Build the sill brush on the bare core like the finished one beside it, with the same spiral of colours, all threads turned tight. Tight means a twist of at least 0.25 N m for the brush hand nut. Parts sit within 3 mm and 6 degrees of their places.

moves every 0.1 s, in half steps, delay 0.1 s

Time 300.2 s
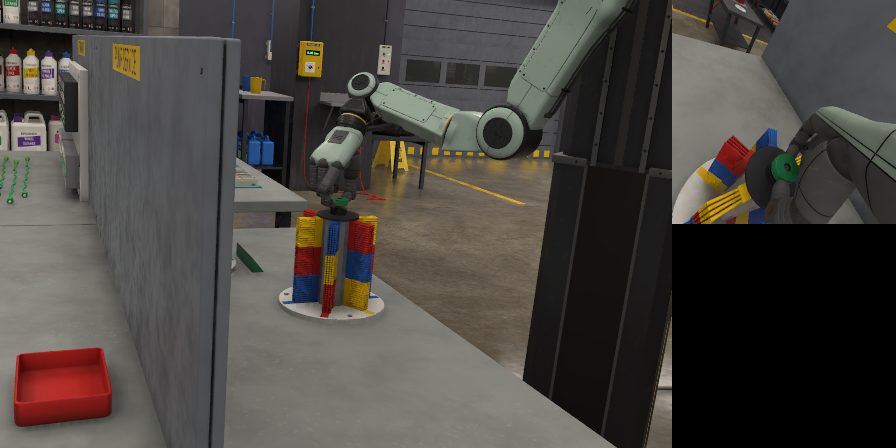C513 R506573606501600500435501424017t522530628i523582630m508551582r487548573e589530577

R503500500500586503500
R503500500501582502500m500501497r500501497
R504500499501576502500
R502500499501572502500
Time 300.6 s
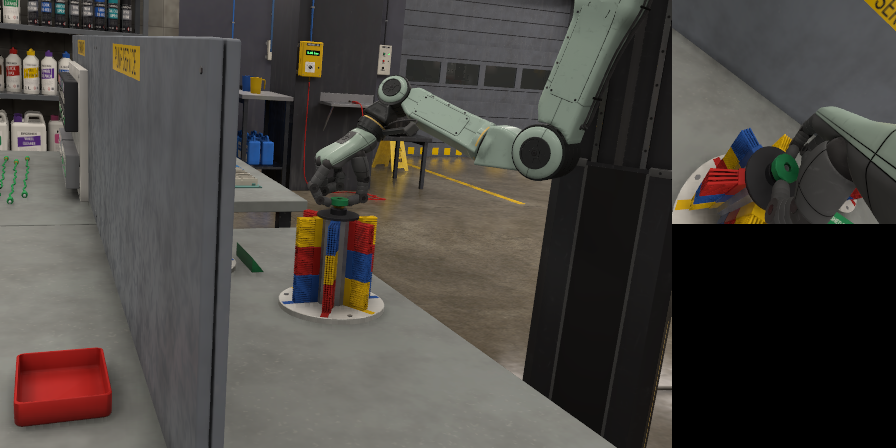C513 R507573606500600500403500476017t522531628i523582630m508552578r487550569e602534565

R502500499501568502500m500502498r500502499
R502500499501562502500
R502500499500560500500
R500500497500558500500
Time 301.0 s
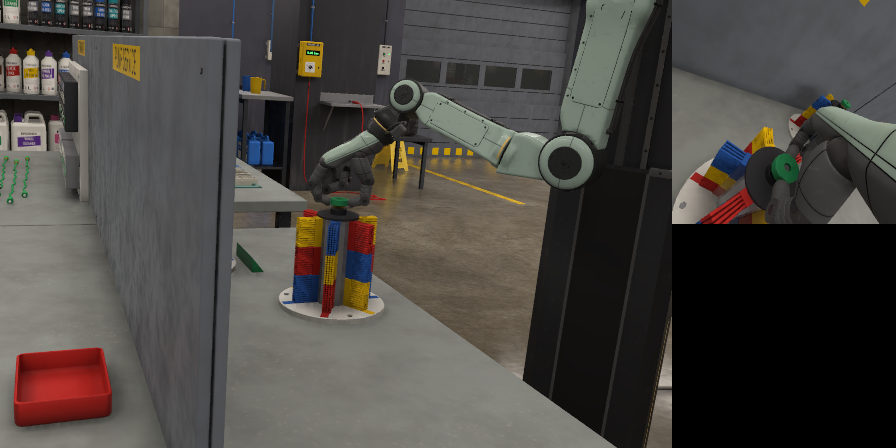C513 R507573606500600500402500520018t522531629i523581630m508554576r487552568e608536560

R500500497503558500500
R500500497503558500500
R499500498500556500500
R499500498500558500500
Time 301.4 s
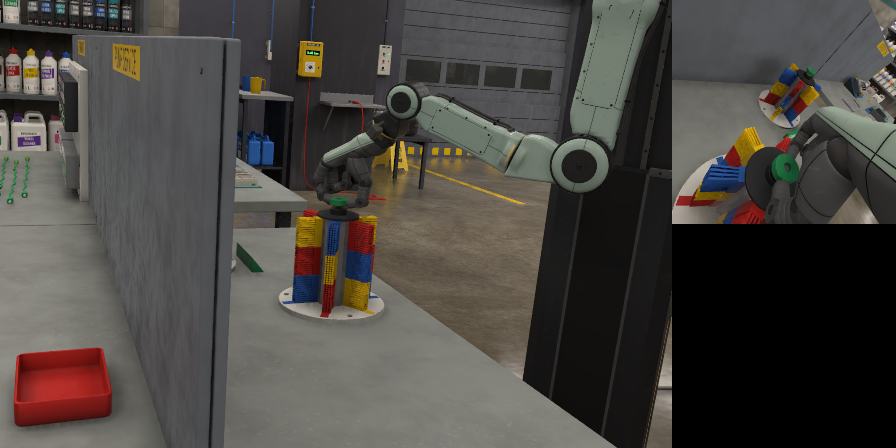C513 R508573606500600500424500565018t522531628i523581630m508554575r487552568e610536557

R499500498502562499500
R499500498502566499500
R499500498502568499500
R497500500500572497500
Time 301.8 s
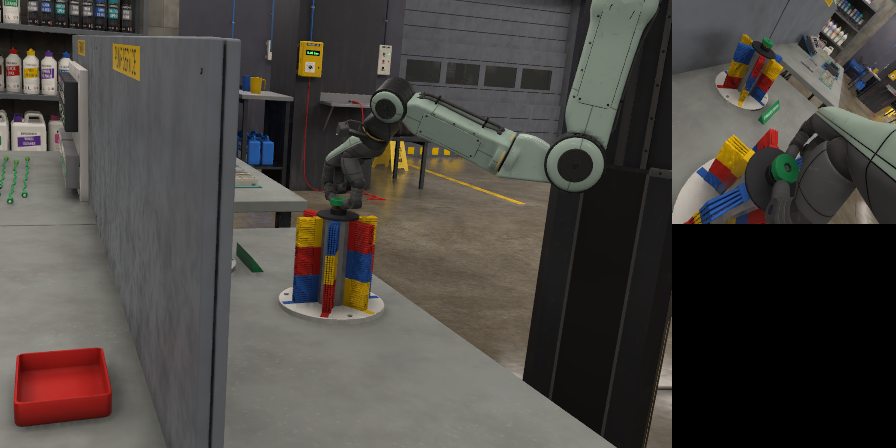C513 R508574606499600500456500590018t522531629i523581630m508554575r487552568e606535557

R497500500499578498500
R497500500500582500500
R497500500500580497500t502506498i501494498
R497498500500564497500t501502499i500498499
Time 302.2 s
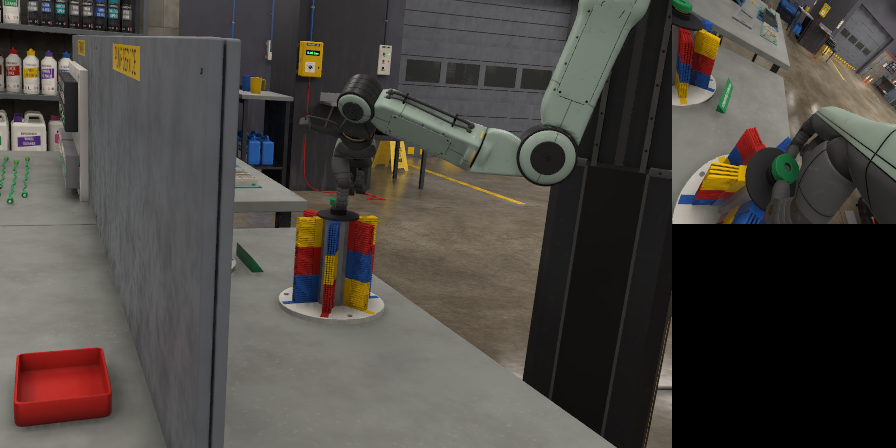C513 R508574605498600500520500598018t521530629i523581630m508554575r487552568e588532559

R496498501500546497500t500499500i500501500
R498500501499524498500
R500500503499508498500t500499500
Rt500499500i500501500
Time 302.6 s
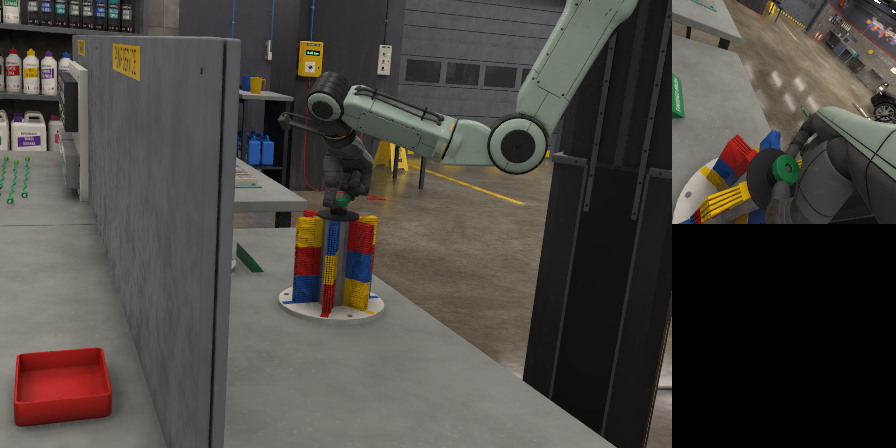C513 R508574605499600500546500589020t521529629i523583630m508554575r487552568e581530560

Rt500496500i499503500
Rt500493500i499506500m500499504r500499503
Rt501494500m500498508r500499506
Rt501498500m500498509r500499506
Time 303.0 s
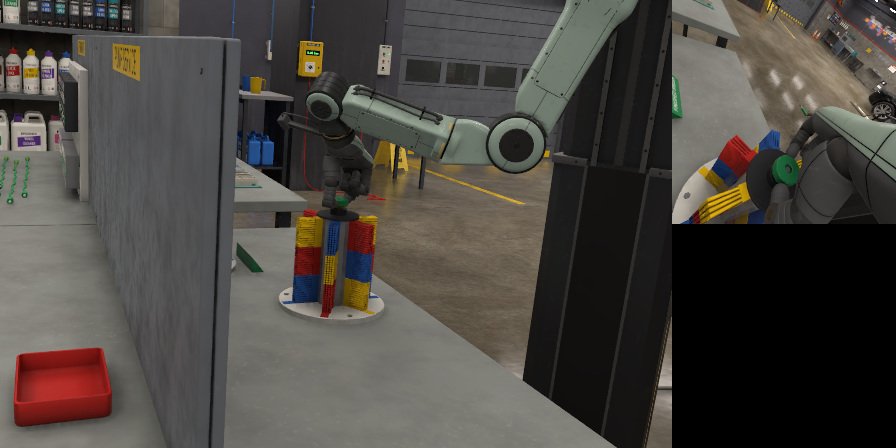C513 R508574605500600500547500588028t521524629i522587630m508554578r487551570e581529561

R499500498500496500500t501501500m500499508r500499506
R500500500500472500500m500500506r500498505
R502500499500444500500r500498505
R503498500500426500500
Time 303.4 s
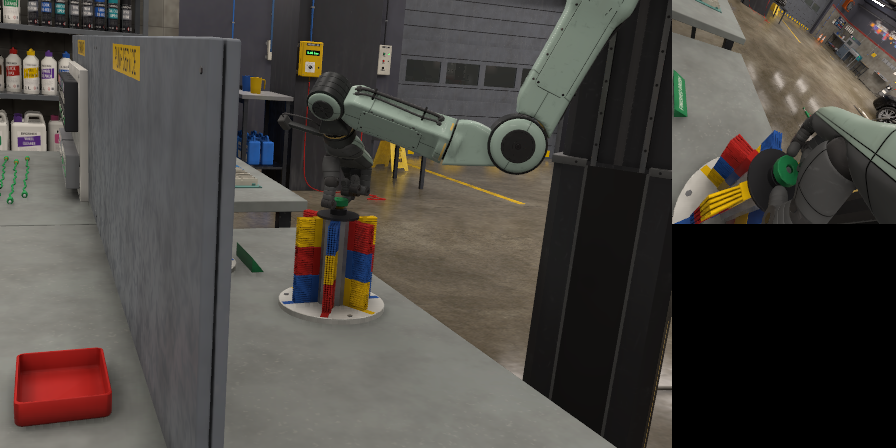C513 R507574605500600500533500594028t522523629i522589630m508552588r487549577e587531560

R503498500500420500500
R503500503501420502500m500500501
R501500504500424503500
R498500501500428503500
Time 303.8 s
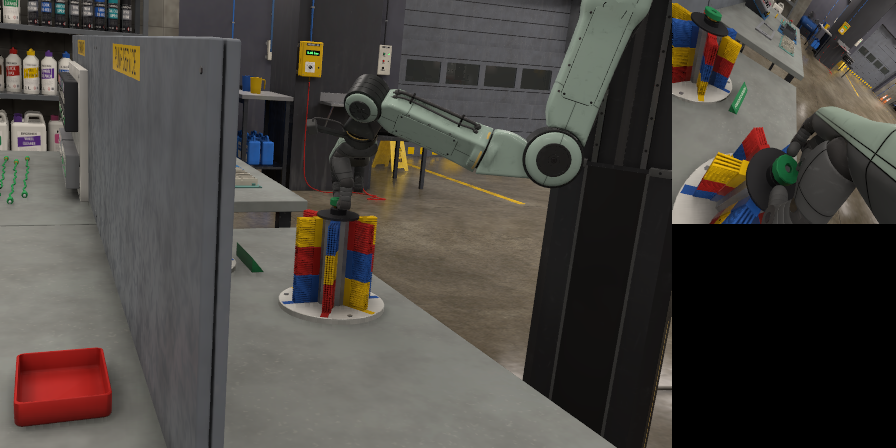C513 R508573605501600500475500597028t522523629i522589630m508552589r487548580e603535558

R498500501501432502500
R501500502501436502500
R500500503498438501500
R498500501498442501500
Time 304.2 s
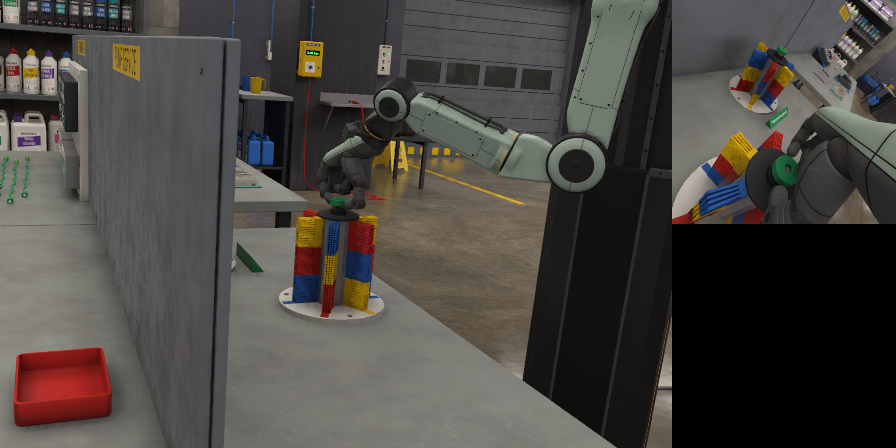C513 R508573606501600501435500576028t522523629i522589630m508552590r487548580e609536557

R498500501500444503500
R498500501500444503500
R498500501500444500500
R498498501500442500500
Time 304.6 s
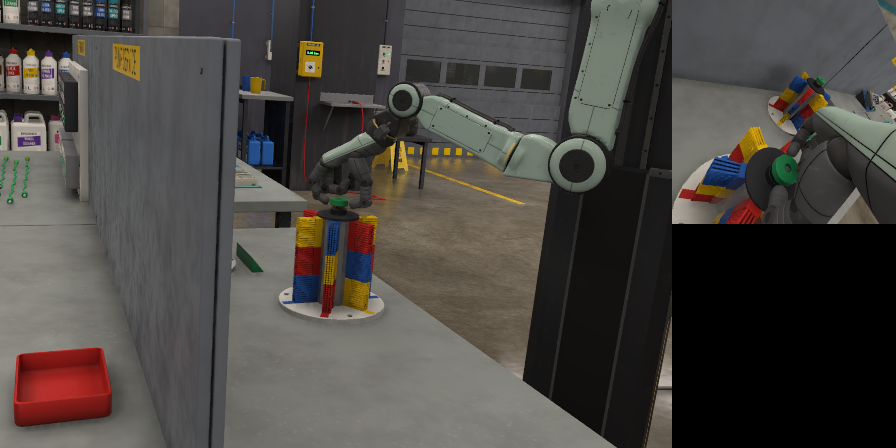C513 R507573606500600500407500536028t522523629i522589630m508552590r487548580e609536559

R498498501500438500500
R498500501499434498500
R498500501499432498500
R497500500500426500500
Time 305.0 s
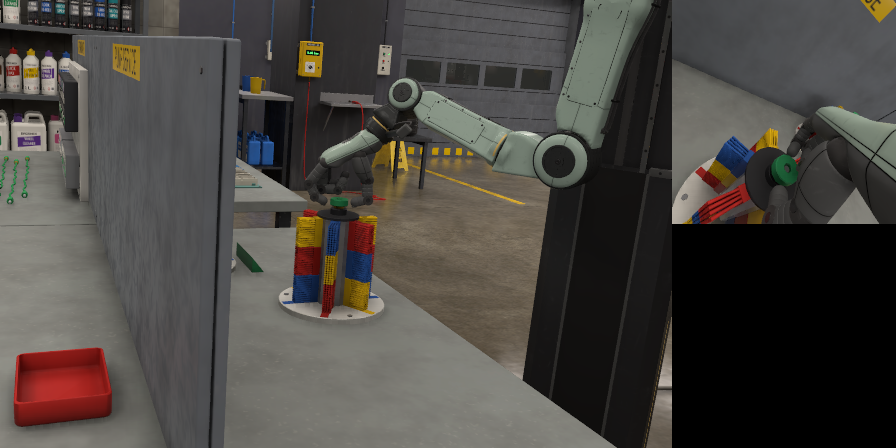C513 R507573606500600501401500488028t522523629i522589630m508552590r487548580e602534565

R499500498500422500500
R499500498499418498500
R499500498499414498500
R497500500499412498500
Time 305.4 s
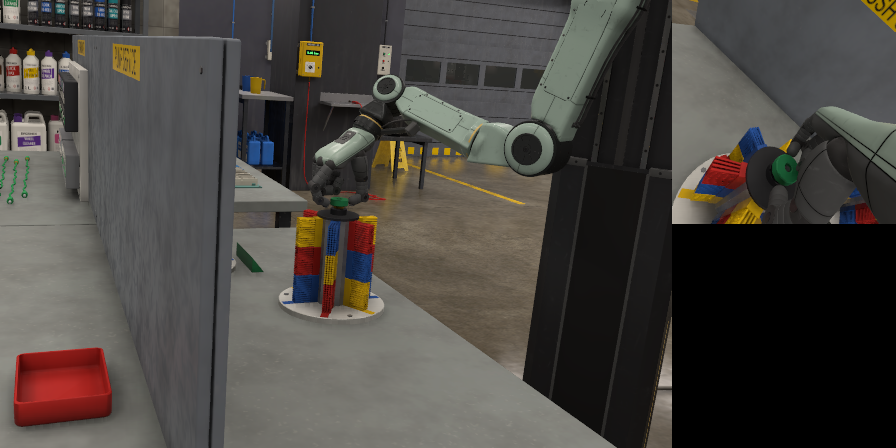C513 R506573606499600501426500433028t522523629i522589630m508552590r487548580e589530577

R499498498500416497500t500502500i500498500
R499498498500432497500t500506500i501495500
R500500497500454497500t500509500i501492500
R502500499500476497500t500510500i501490500
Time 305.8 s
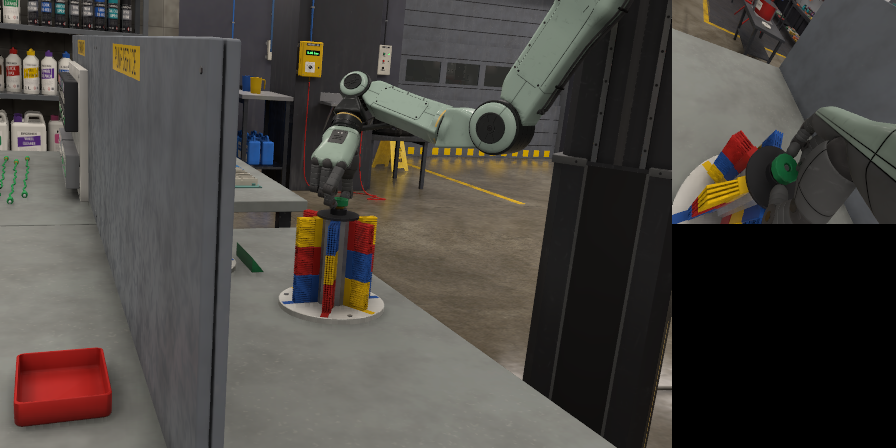C513 R506573606499600500469500405025t522526629i522587630m508552590r487548580e579524584

R502498499t500501500i500500499
Rt500499499i500498498m500500498r500500498
Rt501503497i501495497m500499496r500500496
R500500500500506500500t501505497i501493497
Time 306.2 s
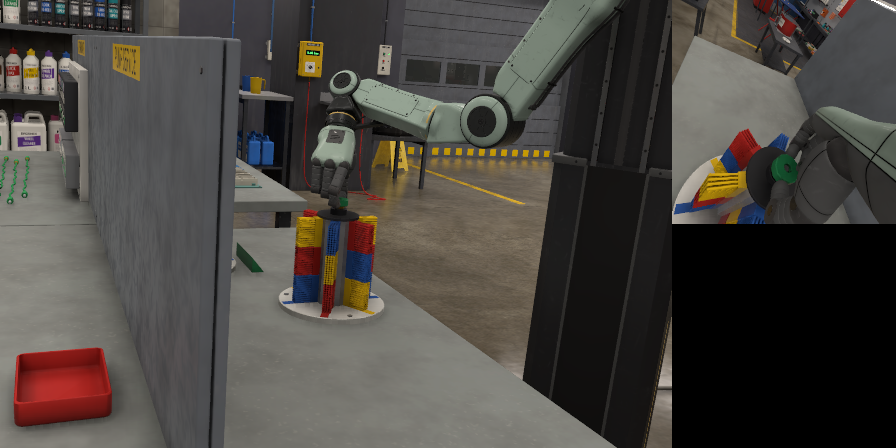C513 R506573605500600500479500402019t522530629i523584630m508552589r487548579e576522585

R501500502500530500500t501507498i502491498m500500496r500500496
R503500503500558500500t500508498i501491498m500500496r500500497
R503498503500576500500t501508498m500500496r500500497
R504500502498586501500m500500496r500501497
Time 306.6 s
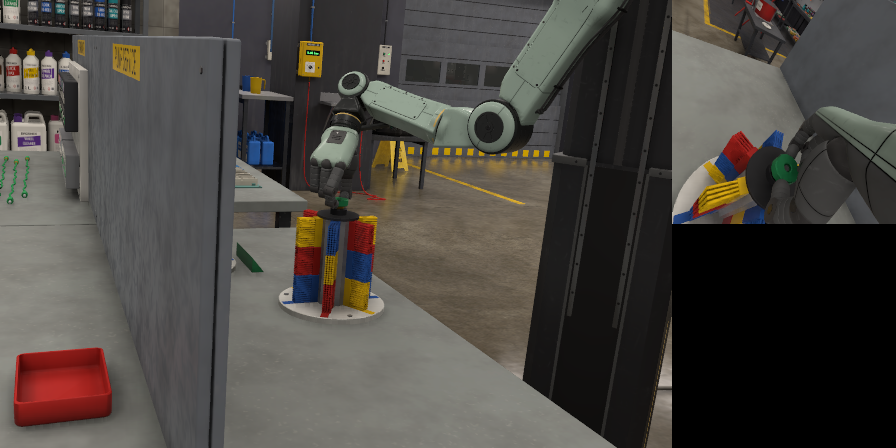C513 R506573606501600500451501413017t522531628i523582630m508552583r487548574e585527580

R503500503500588503500m500500496r500501497
R501500502501586502500m500500496r500501497
R503500500500582500500
R503500500501578502500m500501498r500501498
